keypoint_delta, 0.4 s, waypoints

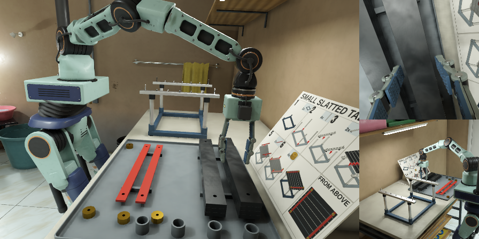R 183 286 612, 0 100 0, 100 0 -5, 58. Base. Camera 362, 1 28 96, 100 -5 0

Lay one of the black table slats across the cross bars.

R500500500523500499477500501 B500500500
